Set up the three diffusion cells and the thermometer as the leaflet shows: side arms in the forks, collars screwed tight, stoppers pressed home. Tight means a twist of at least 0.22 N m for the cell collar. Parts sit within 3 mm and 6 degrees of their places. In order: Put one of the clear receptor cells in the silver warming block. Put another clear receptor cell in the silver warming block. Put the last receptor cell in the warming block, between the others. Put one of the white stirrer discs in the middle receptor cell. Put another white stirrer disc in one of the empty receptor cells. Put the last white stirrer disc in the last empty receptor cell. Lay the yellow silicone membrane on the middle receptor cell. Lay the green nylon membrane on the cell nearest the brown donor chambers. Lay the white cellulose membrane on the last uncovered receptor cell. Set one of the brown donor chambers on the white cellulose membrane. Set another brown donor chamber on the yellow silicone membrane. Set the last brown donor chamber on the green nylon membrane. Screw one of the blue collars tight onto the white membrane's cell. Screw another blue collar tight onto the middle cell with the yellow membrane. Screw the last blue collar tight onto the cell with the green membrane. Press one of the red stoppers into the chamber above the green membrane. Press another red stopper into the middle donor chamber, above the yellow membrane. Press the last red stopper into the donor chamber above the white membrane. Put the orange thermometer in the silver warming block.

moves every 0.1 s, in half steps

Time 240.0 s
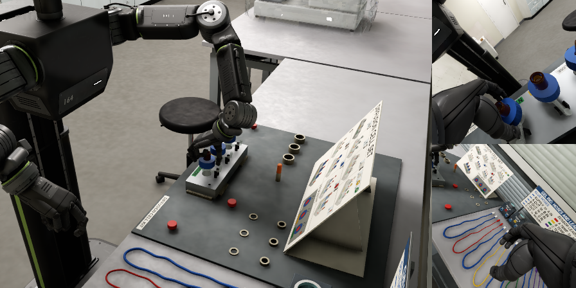C533 R431644399500600500599500484042t513512605i520566605m505567605r492533555l482533550e334613407 L497677505501600500597499475056t513495605i520427605m505427605r492466554l482467548e500590551

L499498502500344500500l500500501e507562660
L497498501499342502500r500501501l500500502e494554659
L500496500497342501500
L500496500496342501500
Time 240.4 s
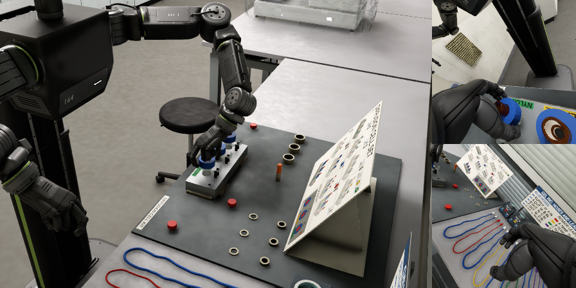C533 R431644399500600500599500484042t513512605i520566605m505567605r492533555l482533550e334613407 L497677505501600502585498553056t513495605i520427605m505427605r492466556l482467550e500597573

L500496500496344499500e473482605
Re505496498 L500496500496358501500e475470576
L498494499494382500500e484454539
L496492499493404502500e492446512
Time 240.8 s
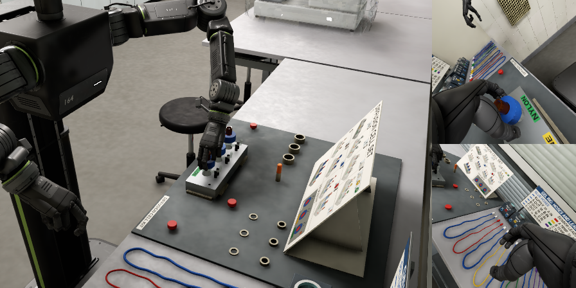C533 R431644400500600500599500484042t513512605i520566605m505567605r492533555l482533550e334613406 L498677505502600503528497596056t513495605i520427605m505427605r492466556l482467550e497593586

L492494497493422502500e495462509
L491496497495428502500e490520533
Re498498499 L490498499497410501500e481588559
L498498499498382499500
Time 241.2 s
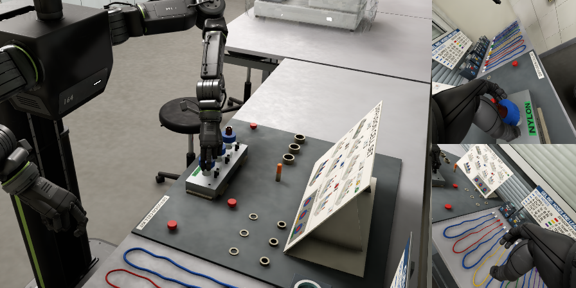C533 R431644399500600500599500484042t513512605i520566605m505567605r492533555l482533550e334612407 L496678504498600503488497599056t513495605i520427605m505427605r492467556l482467550e496593590

L510494501498356495500
L515492501494344492500e501588485
L513490500494352492500e513564452
L507492498494368494500e523536423
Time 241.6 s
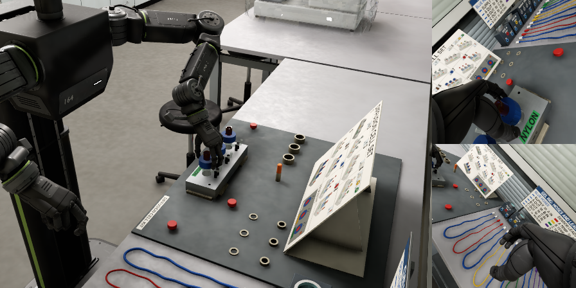C533 R431644400500600500599500484042t513512605i520566605m505567605r492533555l482533550e334612406 L497677505499600502423498563056t513495605i520427605m505427605r492467556l482467550e494608591

L499496496497382497500e540464376
Re500500500 L496500499499378497500e545372310
L501498504503366497500e527324265
L510494512506352494500e496330261
